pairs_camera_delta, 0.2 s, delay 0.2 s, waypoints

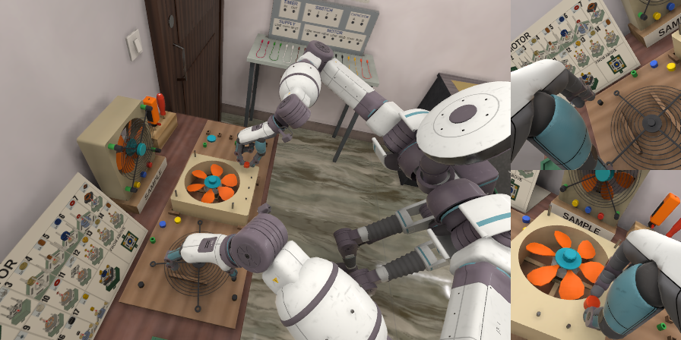R -28 -31 988, -14 75 65, -97 -23 6, 6, tips 22 40 152, 24 77 155, 8 55 79. L -126 239 683, -11 66 74, 98 21 -3, 119, tips 22 14 152, 30 -130 154, 6 -130 154. Base. Camera 1697, 11 -66 -74

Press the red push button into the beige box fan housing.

R: position x=+18 y=+24 z=+3 rotation rx=-0.1 ry=+0.9 rz=+0.9 grip=-6 thumb thumb_x=+0 thumb_y=+10 thumb_z=-3 index index_x=+1 index_y=-10 index_z=-3 middle middle_x=+0 middle_y=+0 middle_z=+0 | L: position x=+0 y=+1 z=+0 | base forward=-1 left=+0 turn_left=+0.0
